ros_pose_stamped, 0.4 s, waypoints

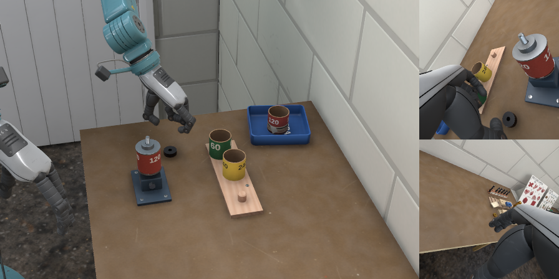R 565 -103 262, 0 0 -100, 100 0 0, 96, tips 15 -12 123, 21 106 124, 4 106 125. L 471 352 73, 0 0 -100, -100 -7 0, 29, tips 16 -16 107, 16 -77 108, 6 -43 74. Base. Camera 1141 -562 916, -42 67 -61, 85 53 0
right_pose: {position: {x: 0.5655, y: -0.1032, z: 0.2617}, orientation: {x: -0.707, y: -0.707, z: 0.000, w: 0.001}}
right_gripper: {position: 0.0960}
right_thumb: {thumb_x: 0.0150, thumb_y: -0.0120, thumb_z: 0.1231}
right_index: {index_x: 0.0212, index_y: 0.1056, index_z: 0.1243}
right_middle: {middle_x: 0.0040, middle_y: 0.1063, middle_z: 0.1253}
left_pose: {position: {x: 0.4714, y: 0.3524, z: 0.0727}, orientation: {x: 0.730, y: -0.683, z: 0.000, w: 0.002}}
left_gripper: {position: 0.0289}
left_thumb: {thumb_x: 0.0163, thumb_y: -0.0164, thumb_z: 0.1070}
left_index: {index_x: 0.0159, index_y: -0.0773, index_z: 0.1079}
left_middle: {middle_x: 0.0064, middle_y: -0.0434, middle_z: 0.0742}
base: {forward: 0.0000, left: 0.0000, turn_left: 0.000}

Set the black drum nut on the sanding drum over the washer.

right_pose: {position: {x: 0.5656, y: -0.1033, z: 0.2616}, orientation: {x: -0.707, y: -0.707, z: 0.000, w: 0.000}}
left_pose: {position: {x: 0.4700, y: 0.3594, z: 0.0145}, orientation: {x: 0.775, y: -0.632, z: 0.002, w: 0.001}}
left_gripper: {position: 0.0288}
left_thumb: {thumb_x: 0.0157, thumb_y: -0.0159, thumb_z: 0.1074}
left_index: {index_x: 0.0158, index_y: -0.0773, index_z: 0.1079}
left_middle: {middle_x: 0.0064, middle_y: -0.0431, middle_z: 0.0735}
base: {forward: -0.0001, left: 0.0000, turn_left: 0.000}
